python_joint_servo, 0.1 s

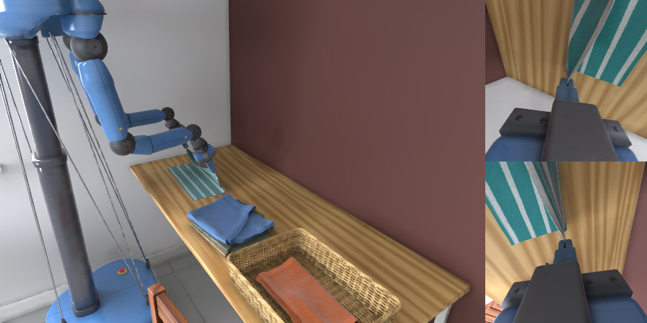R joints -11 4 89 -5 -69 -78, 543 -144 136, 40 0 -91, 91 -1 40, 2. L joints 5 4 87 0 -67 -95, 550 260 127, 40 4 -91, -91 1 -40, 2. Torso joints 840. Base. Camera -49 -1488 805, 45 80 -39, 87 -49 0
right.servo_j([-0.190, 0.064, 1.546, -0.082, -1.201, -1.362])
right.gripper.move(0.002)
left.servo_j([0.090, 0.071, 1.512, -0.008, -1.164, -1.660])
left.gripper.move(0.002)
torso.move(0.840)
base.move(0.000, 0.000, 0.000)

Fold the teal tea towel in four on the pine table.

right.servo_j([-0.204, -0.008, 1.588, -0.102, -1.130, -1.340])
right.gripper.move(0.000)
left.servo_j([0.101, 0.002, 1.549, 0.006, -1.079, -1.672])
left.gripper.move(0.000)
